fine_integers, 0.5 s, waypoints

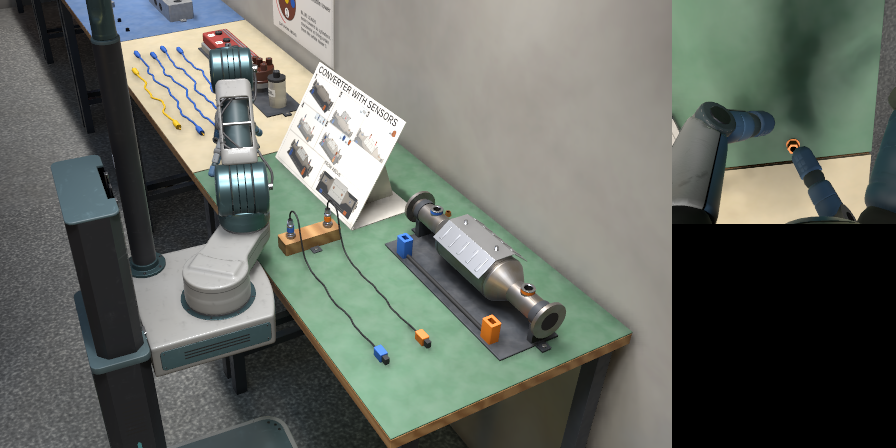R 275 559 57, 0 0 -100, -67 74 0, 31, tips 0 -25 158, 124 0 138, 0 25 158, -124 0 138. Base. Camera -210 -1246 1118, 33 75 -57, 92 -40 0
27507,55859,5749,11231,-29322,29,3056,0,-2503,15788,12379,0,13814,0,2453,15755,-12379,0,13820,0,0,0

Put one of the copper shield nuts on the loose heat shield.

26652,58940,5753,143,-31382,48,2954,0,-2565,15796,12445,0,13759,0,2451,15760,-12404,0,13831,7,0,-3
